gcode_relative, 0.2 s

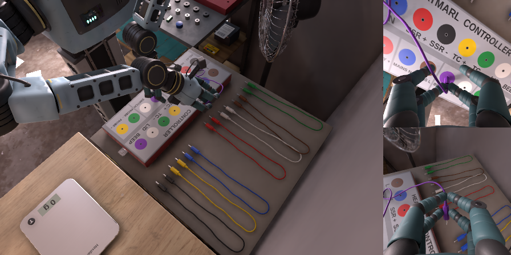R 489 25 146, 39 56 -73, 89 -42 15, 0, tips 19 -6 130, 19 7 130, -19 10 131, -19 -14 131. L 313 -17 76, 7 5 -100, 50 -87 0, 44, tips 19 30 131, 19 -30 131, -19 -8 126, -19 8 126. Base. Camera 745 -328 751, -34 35 -87, 77 64 -4

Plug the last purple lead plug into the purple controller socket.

T2 G91 G1 X-0.3 Y0.4 Z-2.7 A0.0 B0.0 C0.0 S43.4
